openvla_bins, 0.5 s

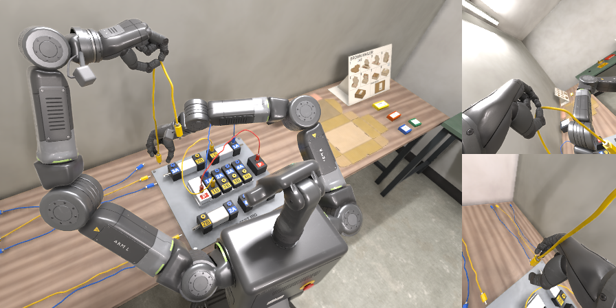R -231 6 908, -18 78 60, -88 -40 25, 42, tips 15 19 125, 24 76 126, 6 75 126, -10 40 66, -22 39 60. L -155 -208 617, 45 21 87, -66 73 17, 0, tips 18 -38 107, 19 -53 108, 7 -45 63, -10 -43 56, -22 -42 51. Base. Camera 1863, 10 -64 -76

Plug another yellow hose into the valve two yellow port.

125 127 131 122 126 131 74 128 133 128 128 120 128 128 121 128 128 128 128 128 128 128 128 128 128 128 128 128 0 128 128 128 128 128 128 128 128 128 128 128 128 128 128 128 128 128 128
